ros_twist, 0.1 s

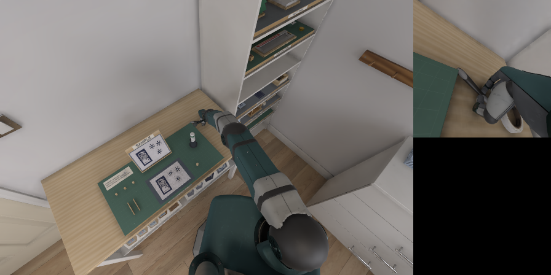R 660 392 -6, -1 3 -100, 87 49 1, 0, tips 19 35 105, 19 53 106, 7 45 62. Base. Camera 2 189 971, 49 13 -86, 25 -97 0

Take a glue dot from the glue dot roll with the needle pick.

twist: {linear: {x: -0.006, y: 0.003, z: 0.039}, angular: {x: 0.00, y: 0.00, z: 0.00}}
gripper: {position: 0.000}
thumb: {thumb_x: 0.000, thumb_y: 0.000, thumb_z: 0.000}
index: {index_x: 0.000, index_y: 0.000, index_z: 0.000}
middle: {middle_x: 0.000, middle_y: 0.000, middle_z: 0.000}
cmd_vel: {linear: {x: 0.000, y: 0.000}, angular: {z: 0.00}}
